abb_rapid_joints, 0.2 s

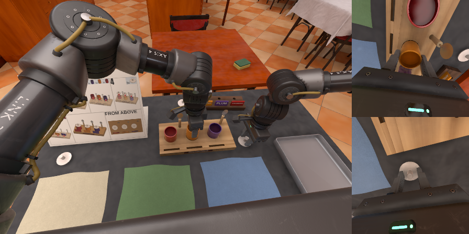R joints 97 54 -118 126 -69 -10 71, 393 -349 23, 0 0 -100, 100 -3 0, 34. L joints 103 -18 -113 85 -61 14 -77, 440 -118 78, 0 -5 -100, 100 -2 0, 53. Torso joints 657. Base. Head -7 53. Camera 124 -9 585, 60 -7 -80, -12 -99 0
T_ROB_R: MoveAbsJ [96.6,54.2,-118.5,126.1,-68.7,-10.0,70.5], vmax, fine, tool0;
T_ROB_R: g_MoveTo 33.8;
T_ROB_L: MoveAbsJ [103.4,-17.8,-113.1,85.0,-60.7,14.1,-77.0], vmax, fine, tool0;
T_ROB_L: g_MoveTo 53.4;
Set_torso [657.5];
Set_base [0.0,0.0,0.0];
Set_head [-6.9,52.7];

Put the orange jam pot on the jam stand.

T_ROB_R: MoveAbsJ [96.6,54.2,-118.5,126.2,-68.6,-10.1,70.5], vmax, fine, tool0;
T_ROB_L: MoveAbsJ [102.6,-17.9,-113.7,84.8,-60.4,13.5,-77.1], vmax, fine, tool0;
T_ROB_L: g_MoveTo 49.1;
Set_base [0.1,0.0,0.0];
